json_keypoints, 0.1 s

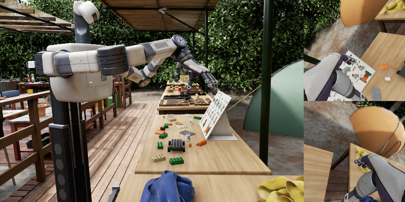R 620 78 354, 0 0 -100, 100 0 0, 96, tips 15 -12 123, 21 106 124, 4 106 125, -13 107 122, -28 104 102. L 395 485 398, 0 0 -100, -100 0 0, 96, tips 15 12 123, 24 -105 124, 6 -106 125, -10 -40 67, -22 -39 62. Base. Camera 905 -874 468, -48 87 -15, 88 48 -4
{"right": {"points": [620.1, 77.7, 474.2, 562.1, 77.7, 354.2, 678.1, 77.7, 354.2], "thumb": [15.0, -12.0, 123.1], "index": [21.1, 105.6, 124.2], "middle": [4.0, 106.3, 125.3], "ring": [-12.5, 106.7, 121.6], "little": [-28.1, 104.4, 102.2]}, "left": {"points": [394.6, 484.9, 517.9, 336.6, 485.0, 397.9, 452.6, 484.8, 397.9], "thumb": [15.1, 12.3, 123.0], "index": [23.9, -105.4, 124.4], "middle": [5.9, -106.2, 125.3], "ring": [-10.3, -40.4, 66.8], "little": [-21.9, -38.7, 62.0]}, "base": [0.0, 0.0, 0.000]}

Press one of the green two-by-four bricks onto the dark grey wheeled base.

{"right": {"points": [620.2, 77.6, 474.2, 562.2, 77.6, 354.2, 678.2, 77.6, 354.2]}, "left": {"points": [388.2, 490.6, 508.9, 332.3, 487.2, 388.9, 444.1, 494.0, 388.9], "thumb": [15.1, 1.3, 126.0], "index": [23.9, -96.4, 127.4], "middle": [5.9, -100.2, 126.3], "ring": [-9.5, -40.4, 65.7], "little": [-20.9, -38.7, 59.0]}}
